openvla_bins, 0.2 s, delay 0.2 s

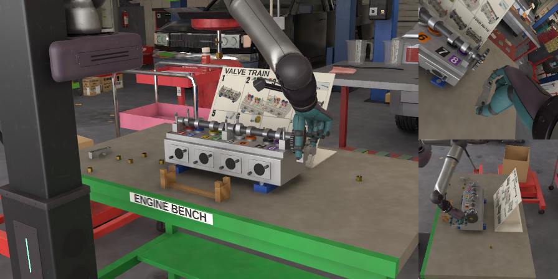R 241 23 1238, 3 96 27, 56 -24 79, 52, tips 15 0 125, 15 90 125, 6 45 63, -10 43 56, -22 42 51. Base. Camera 499, -3 -96 -27

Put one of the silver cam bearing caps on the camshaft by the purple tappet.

123 94 136 128 129 128 98 128 128 128 128 128 128 128 128 128 128 128 128 128 128 128 128 128 128
